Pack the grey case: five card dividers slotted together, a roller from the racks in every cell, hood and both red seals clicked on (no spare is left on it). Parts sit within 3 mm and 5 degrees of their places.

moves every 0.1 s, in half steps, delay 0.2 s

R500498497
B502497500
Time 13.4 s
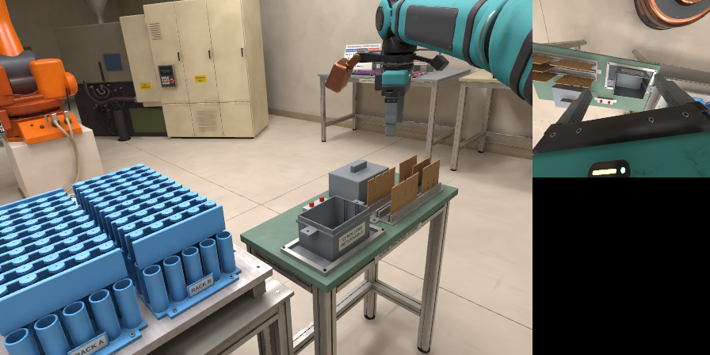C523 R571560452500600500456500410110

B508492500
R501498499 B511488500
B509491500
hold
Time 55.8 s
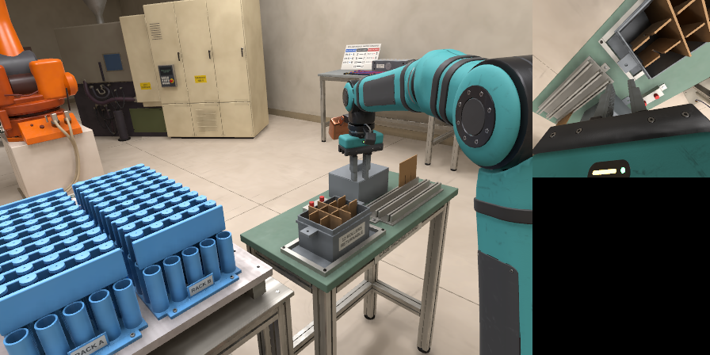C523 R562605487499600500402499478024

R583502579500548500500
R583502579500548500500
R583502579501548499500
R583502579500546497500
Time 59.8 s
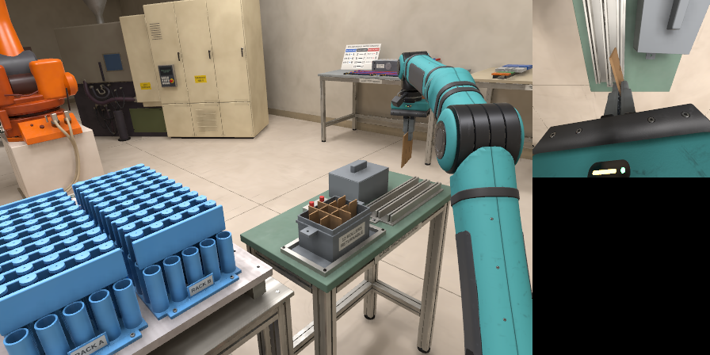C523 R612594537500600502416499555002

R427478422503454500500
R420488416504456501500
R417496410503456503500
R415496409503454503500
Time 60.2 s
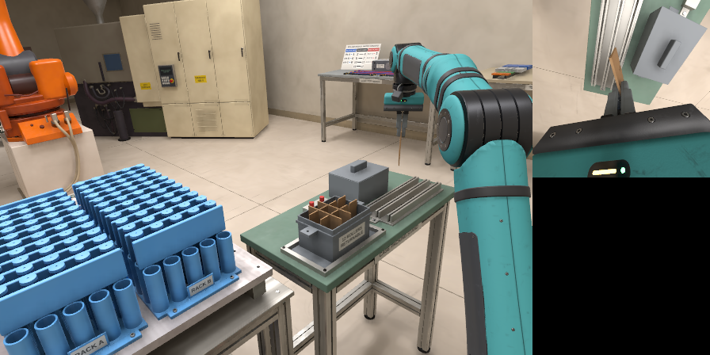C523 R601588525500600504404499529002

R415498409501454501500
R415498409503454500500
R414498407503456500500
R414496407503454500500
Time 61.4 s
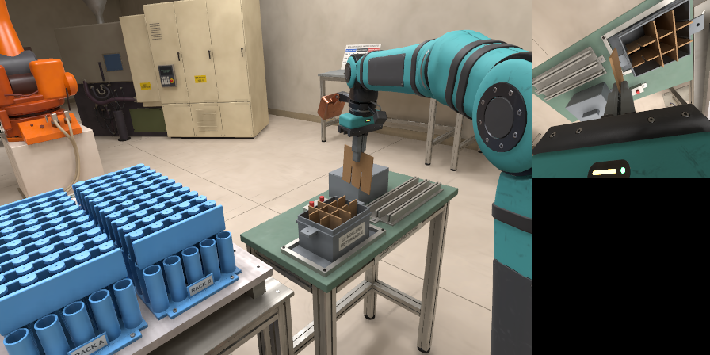C523 R556589478495600507414499448002

R467504462500482500500
R487502482
hold
hold
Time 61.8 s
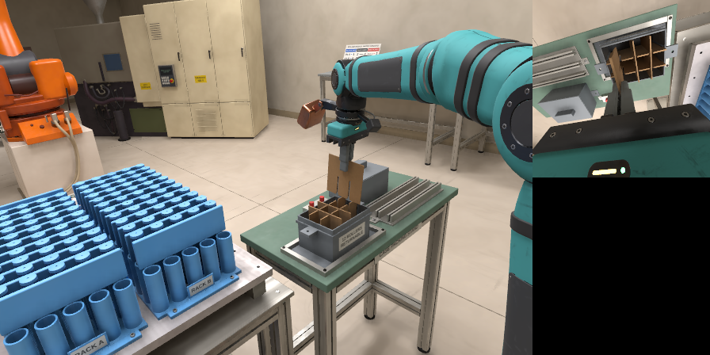C523 R547590469494600507424500435002

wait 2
R501506499
R501516499500498500500
R500528497
R500530497
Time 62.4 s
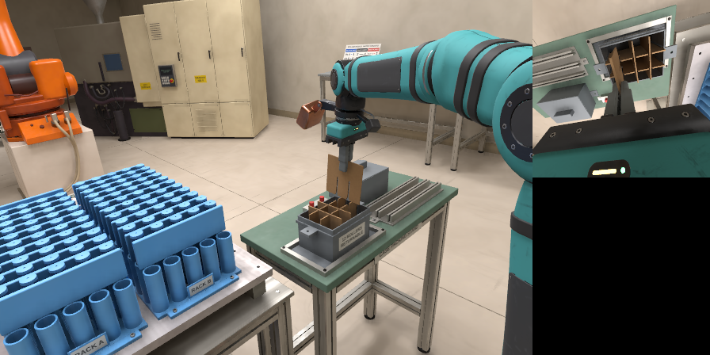C523 R546590469494600507424500435002

R503528494
R505522494
R504516496
R500516497497500497500
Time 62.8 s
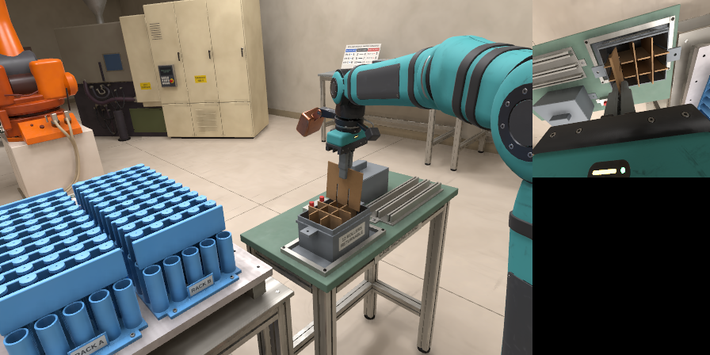C523 R546596469494600506425500434002

R496524502494500495500
R493532505490500491500
R495536506491500492500
R496538504493500493500
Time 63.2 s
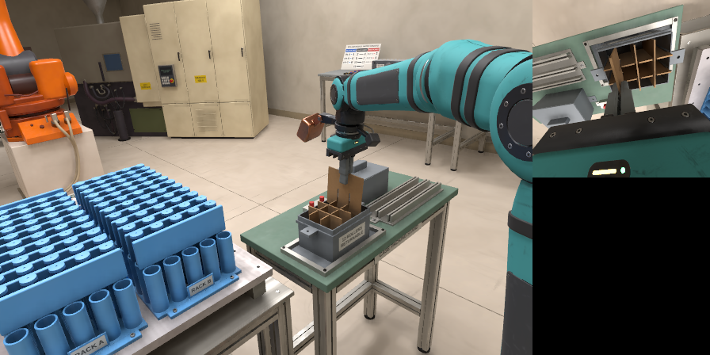C523 R546599468496600505425500434002

R500540500
R500540497
R500546497
R500552497
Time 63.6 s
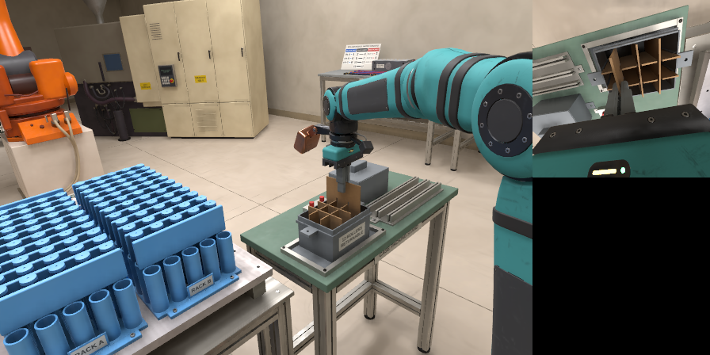C523 R546607470500600500425500434002

R501552499
R501544499
R501532499
R500522497
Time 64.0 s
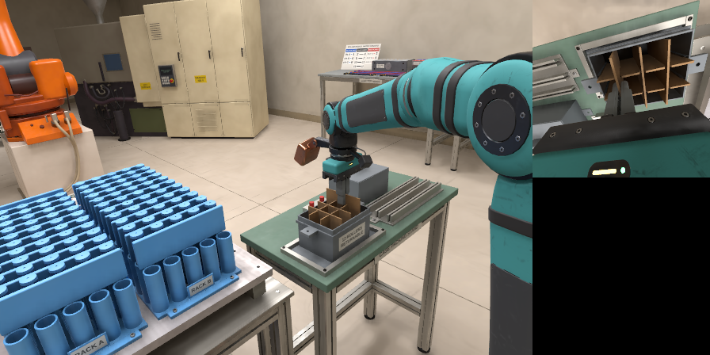C523 R545616470500600500425500434002

R500510497
hold
hold
hold
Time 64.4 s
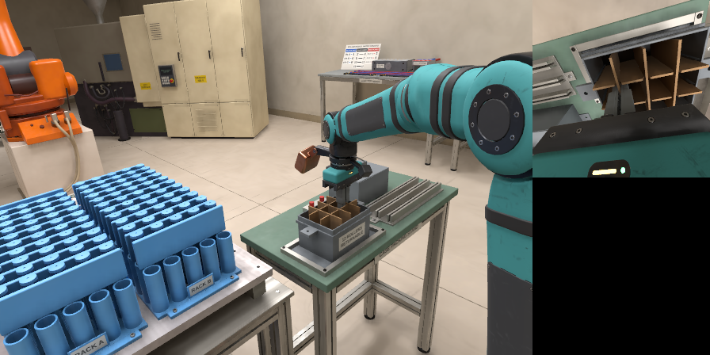C523 R545621470500600500425500434002

R503498497500500500522
hold
hold
hold
R500484497
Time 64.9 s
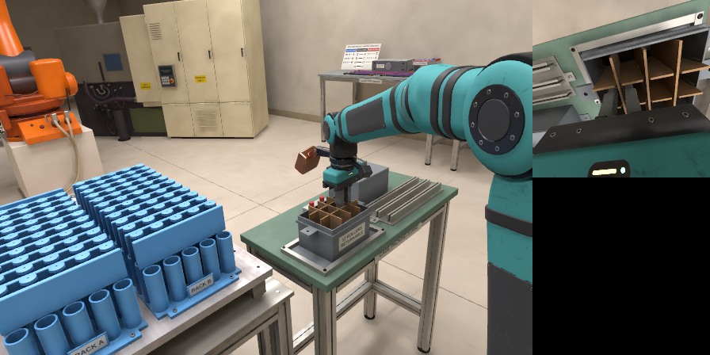C523 R546621470500600500425500434024

R500464497
R500432497
R499402499
R488380495
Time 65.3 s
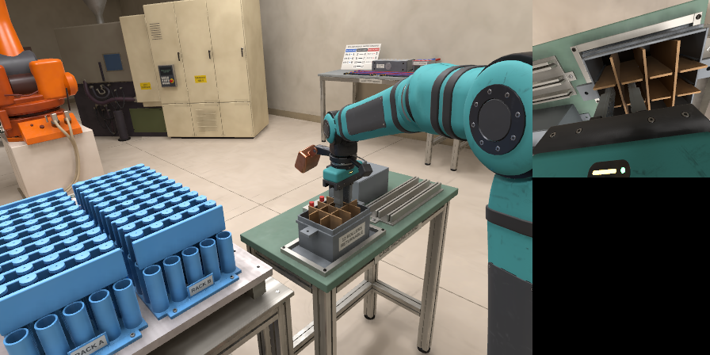C523 R546619469500600500425500434024

R474374490
R451386479
R427404471
R404432463500500500511
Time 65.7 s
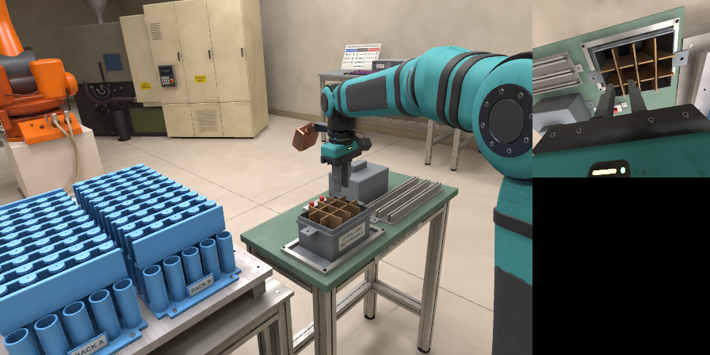C523 R544601469500600500425500434024

R388458459
R381480456
R376494454
R378500453
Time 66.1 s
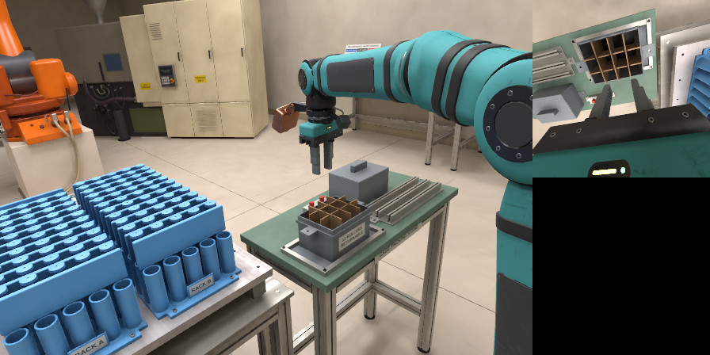C523 R529587464500600500425501434035

R378502453
R378500453
R376500454
R376500454
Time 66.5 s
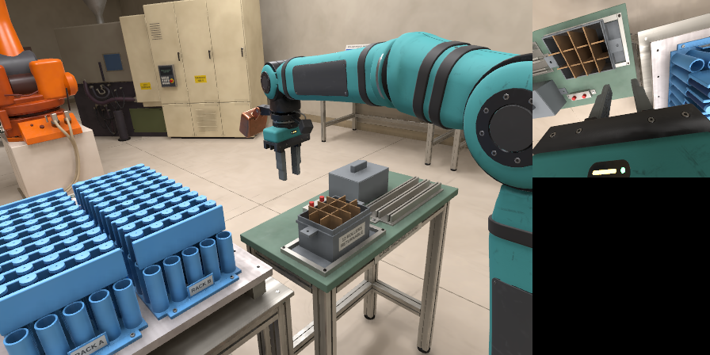C523 R507587456501600500425501434035

R376502454
R376502454
R376502454
R389500458
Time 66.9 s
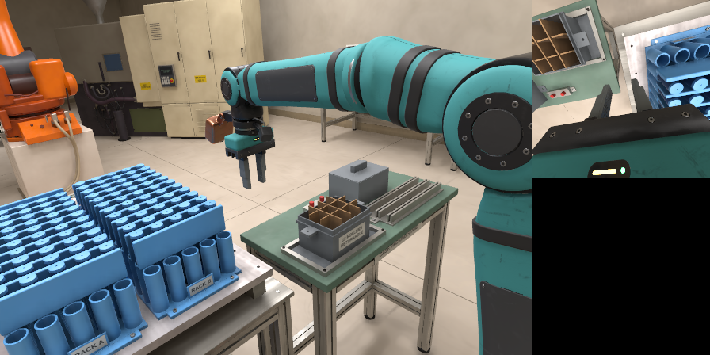C523 R486587448501600500425501434035

R411500464
R441500476
R470498486
R490498493
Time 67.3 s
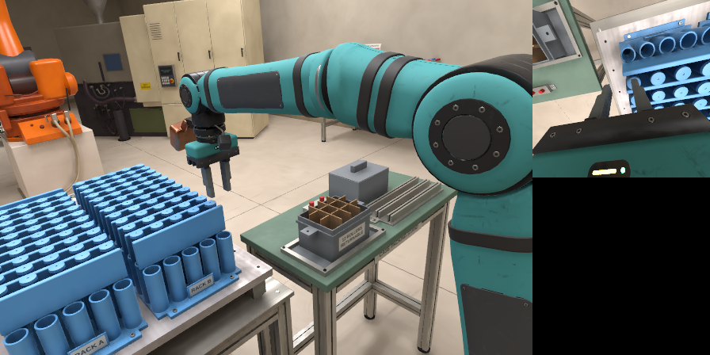C523 R466588441501600500425501434035

hold
hold
hold
hold
R501514499
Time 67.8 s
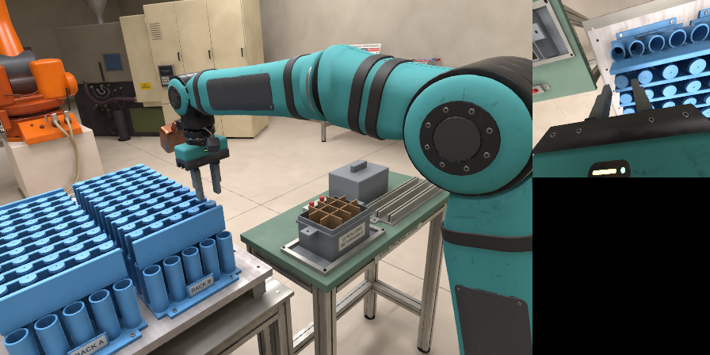C523 R462588440500600500425500434035

R501532499
R499548499
R499548499
R500532497
hold
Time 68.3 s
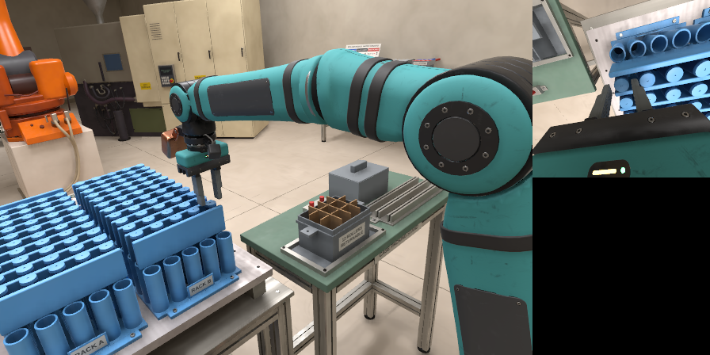C523 R462593440500600500425500434035

hold
R501498499500500500465
R501498499
hold
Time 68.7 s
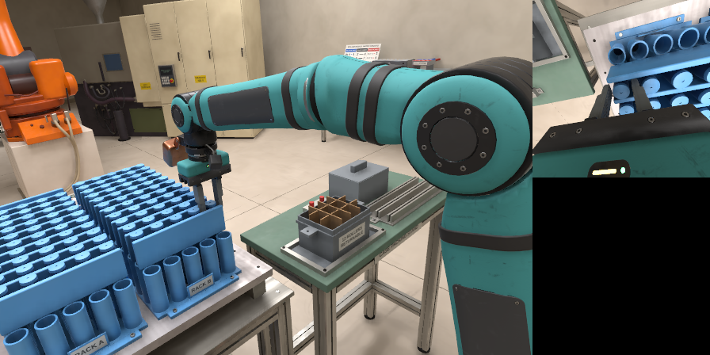C523 R462597440500600500425500434035

hold
R500494497
R500474497
R500448497
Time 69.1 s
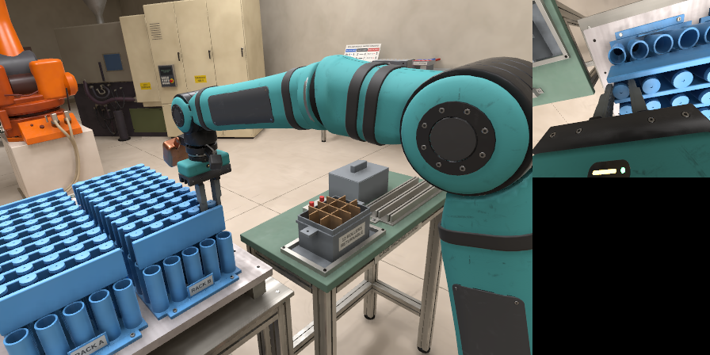C523 R462597440500600500425500434025

R501412496
R503386497
R501368499
R501364499
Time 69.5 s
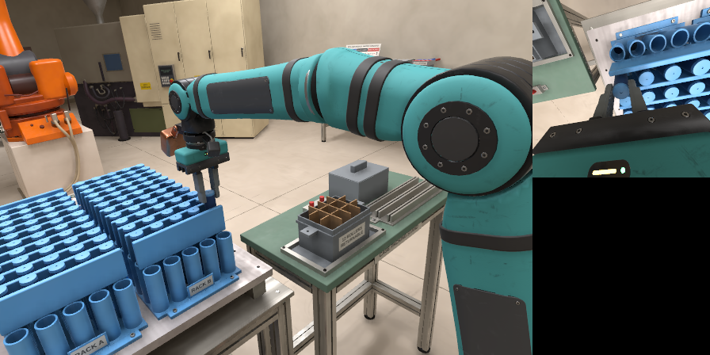C523 R462588440500600500425500434025

R500364497
R503366497
R511380500500502500500
R527402503500504500500
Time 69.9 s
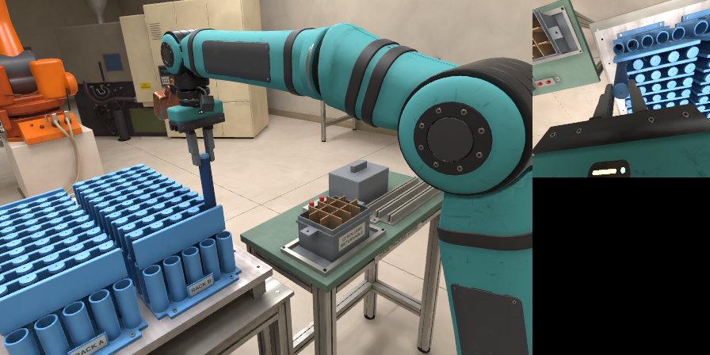C523 R462565440500600500425500434025

R554444512500514500500
R583480519500522500500
R606508527500528500500
R620520529500530500500
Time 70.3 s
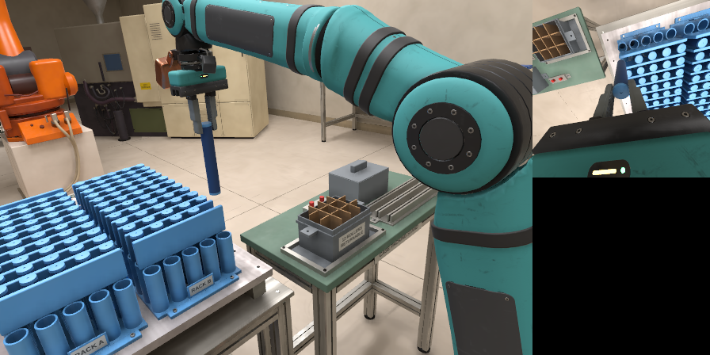C523 R467550442500600500422500437025

R626524531501530499500
R629526531501528499500
R627526533501528499500
R626526531501528499500
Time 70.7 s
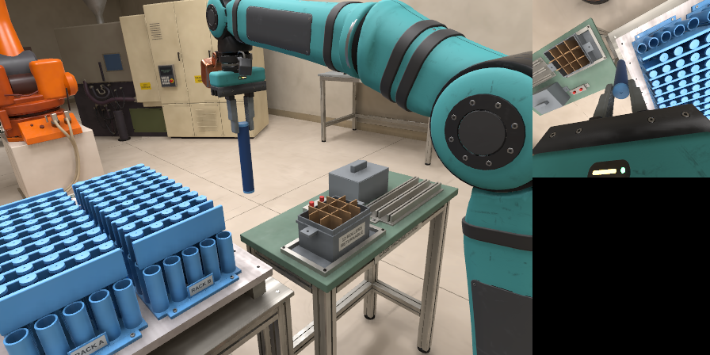C523 R488553447499600500412499453025

R627526533501530499500
R629526531501530499500
R629526531501530499500
R627528533501530499500
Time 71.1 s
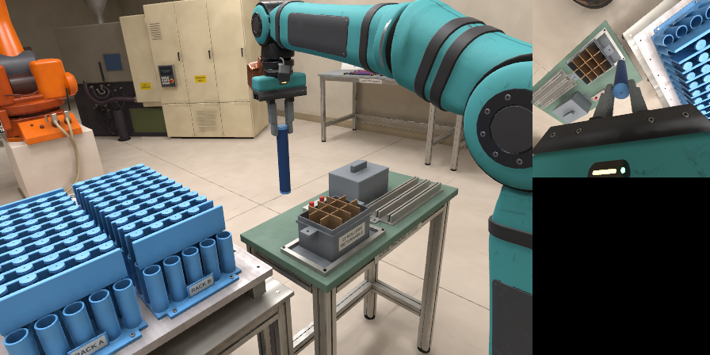C523 R510558453499600500405499469025

R627528533501530499500
R627526533501530499500
R626530531501530499500
R622534530500530497500
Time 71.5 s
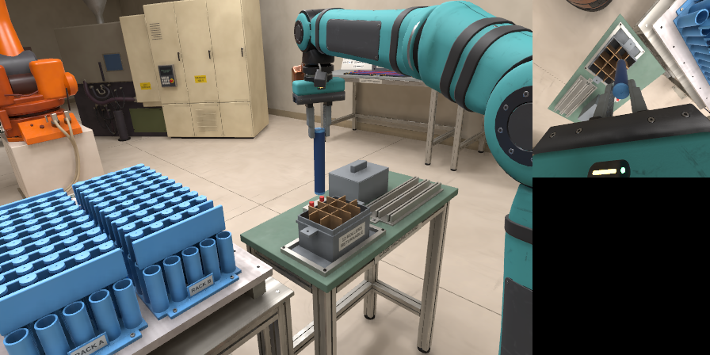C523 R532564459499600500401499487025

R602536525500526497500
R576534518500520497500
R543522509
hold
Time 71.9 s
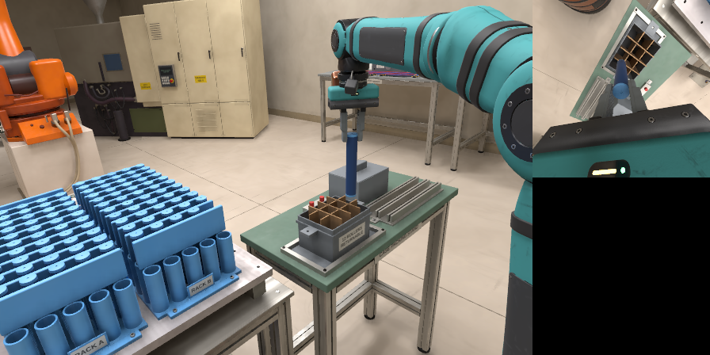C523 R552570465499600499400499504025

hold
R500498497
hold
hold
R503516497
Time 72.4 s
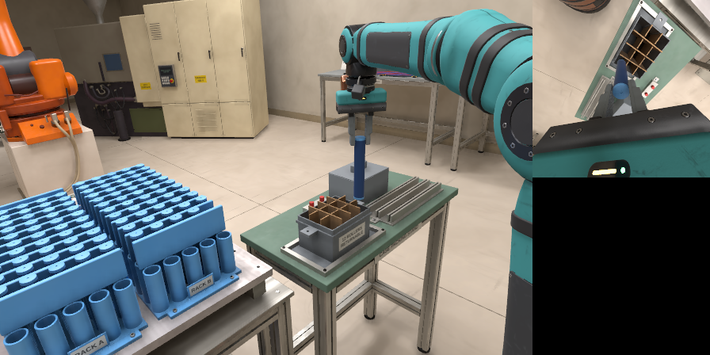C523 R555572466500600500400500507025

R503538497
R503568497
R501586499
R500600497
R500600497
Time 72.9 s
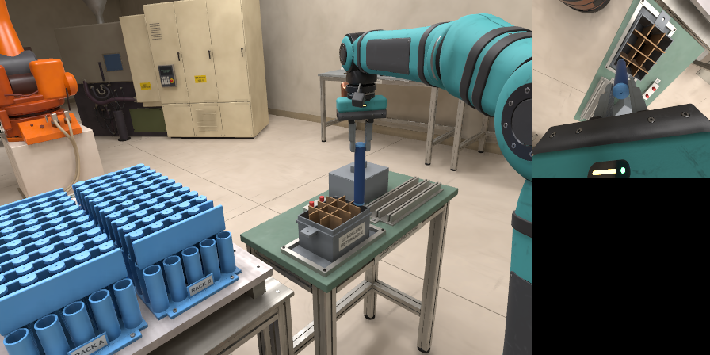C523 R555578466500600500400500507025

R500586497
R501568496
R501550496
R501538496
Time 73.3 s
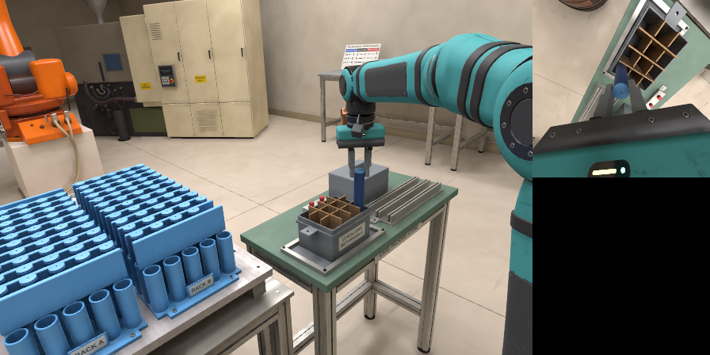C523 R555596466500600500400500507025

R501522499
hold
hold
R501500499500500500510
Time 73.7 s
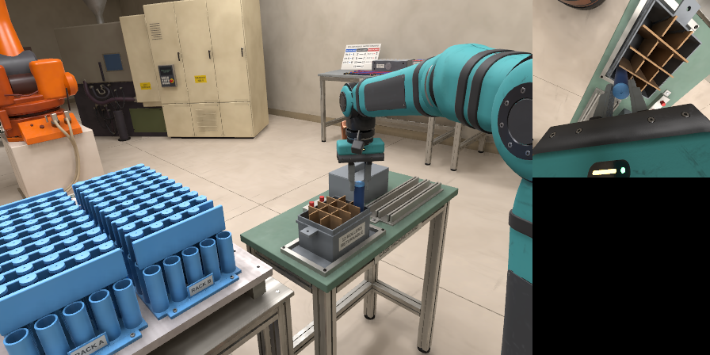C523 R555604466500600500400500507025

hold
R500494497
R500470497
R498444496
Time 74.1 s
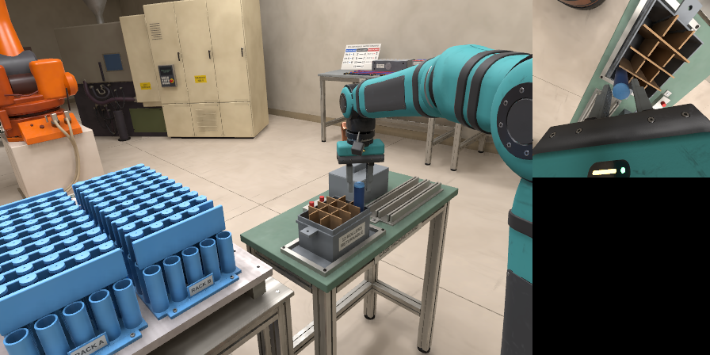C523 R555604466500600500400500507035

R487416493
R471402487501498501500
R437418477501488501500
R408446467500478500500
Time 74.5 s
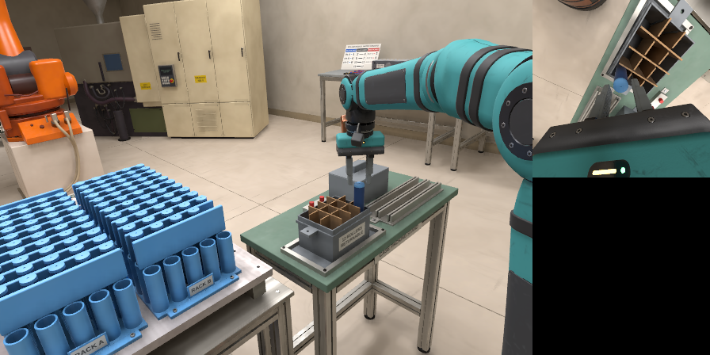C523 R555597465500600500400500507035

R382478460500470500500
R371494457500470500500
R368500455499470501500
R366502453499470501500
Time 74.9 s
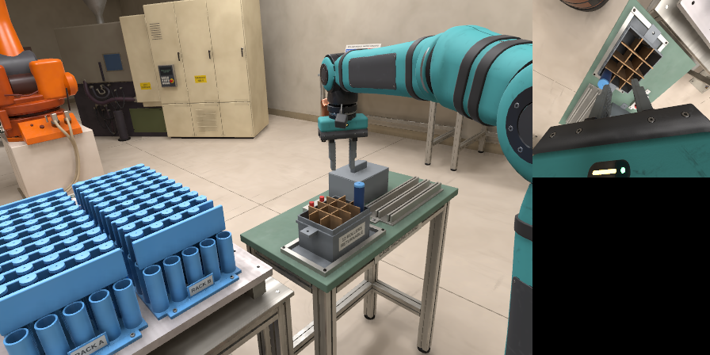C523 R541586461500600500400500496035

R366502453499470501500
R366502453500470503500
R366502453500472503500
R365504455500472503500
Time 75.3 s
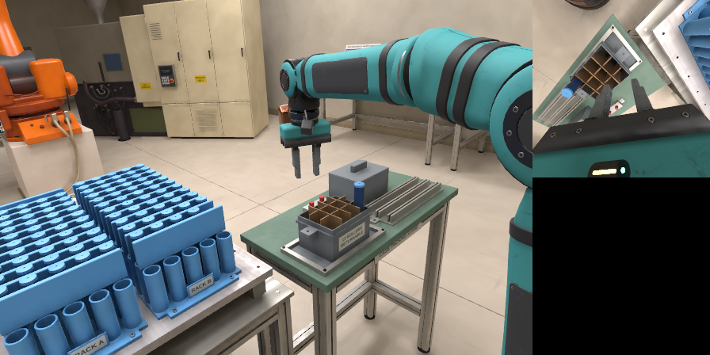C523 R518586453501600500402501478035

R365504455499470501500
R365504455499470501500
R366502453499470501500
R366502453500472503500
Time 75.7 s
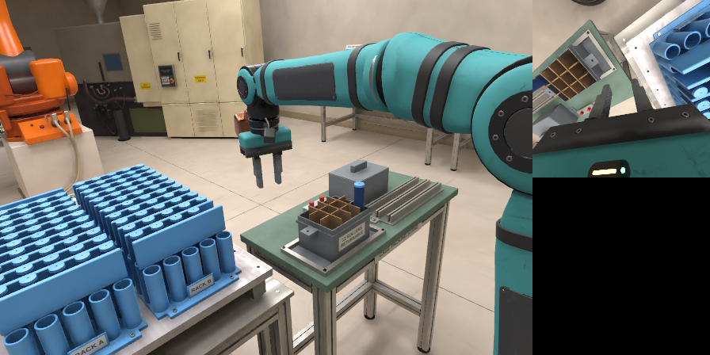C523 R494587446500600500408500461035

R365502455500470503500
R369502456500472503500
R388502462499476501500
R414502470499482501500
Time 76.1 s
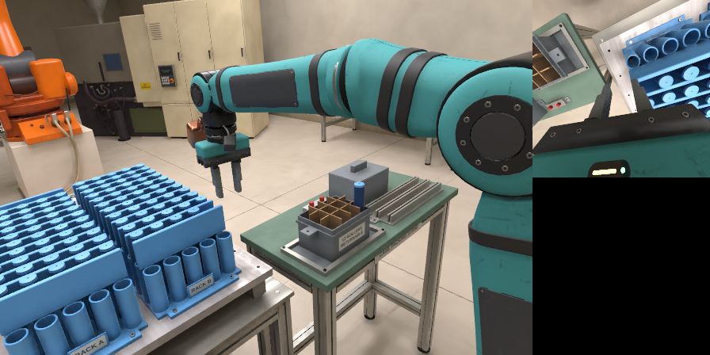C523 R471588438500600500416500446035

R450500481499488501500
R477500490
hold
hold
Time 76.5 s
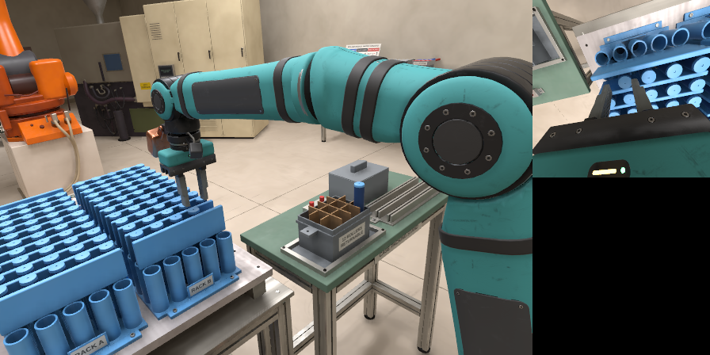C523 R454588433500600500424500435035

hold
hold
R501514499
R500532500
R499546499
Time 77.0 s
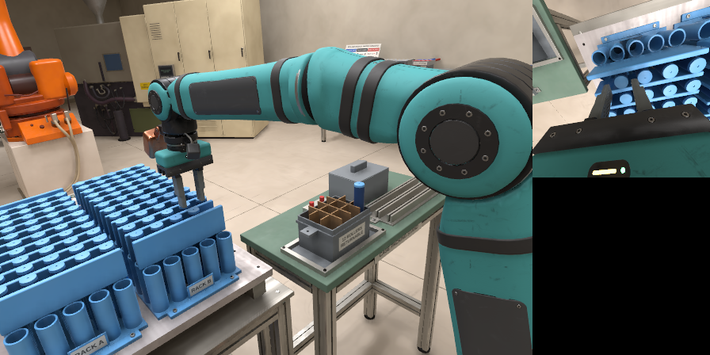C523 R453588432500600499424499435035

R499546499
R500530497
R503514497
hold
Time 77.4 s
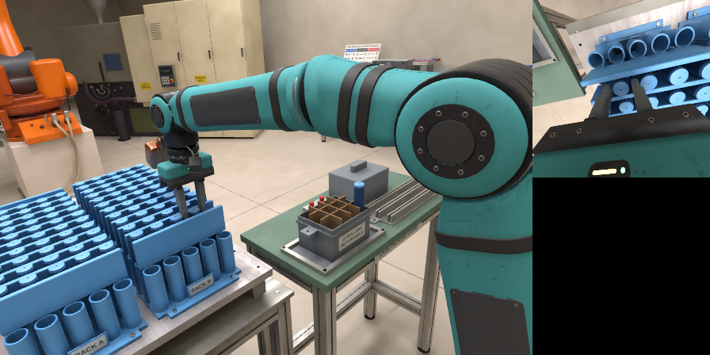C523 R453596433500600499424499435035

R503498497501500501464
hold
hold
hold
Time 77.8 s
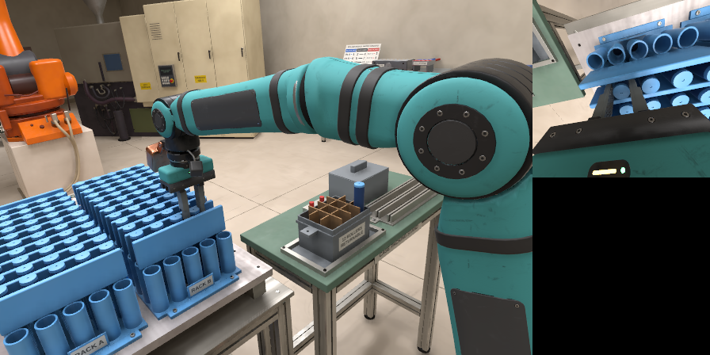C523 R453597433499600500424499435026

R499494499
R500474497
R500446497
R503408497
R501382499
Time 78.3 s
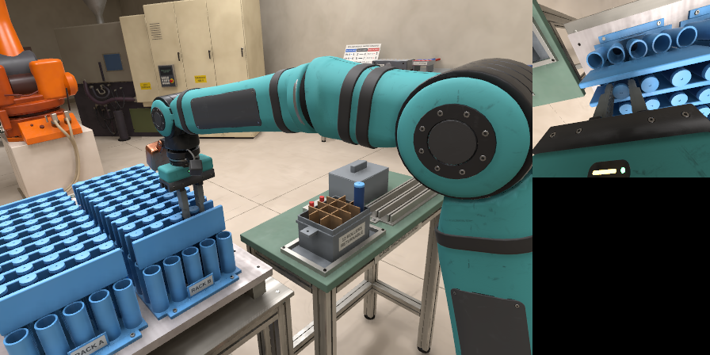C523 R453596433499600500424499435025

R501364499
R500360497
R501360499
R504364498
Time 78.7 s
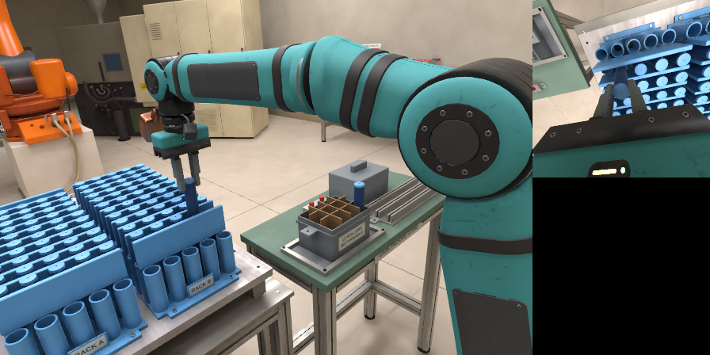C523 R453576433499600500424499435025

R520384505500504500500
R540410512499508499500
R575450528499516499500
R601482541501524499500
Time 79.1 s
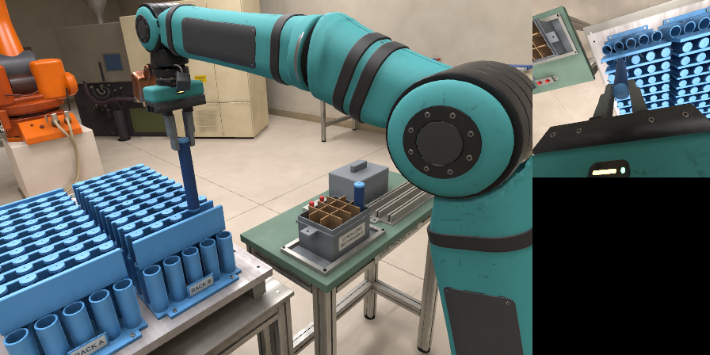C523 R455554433499600500423499436025

R619506547501528499500
R627516548501528499500
R627522548501528499500
R625526550501528499500
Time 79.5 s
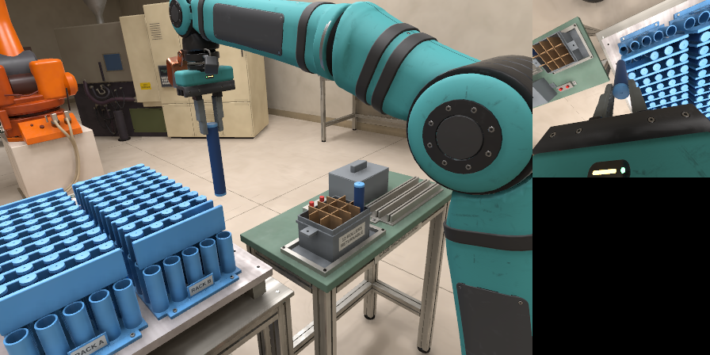C523 R472551440499600500415499447025

R625528550501528499500
R625528550501528499500
R625528550501530499500
R627528548501530499500
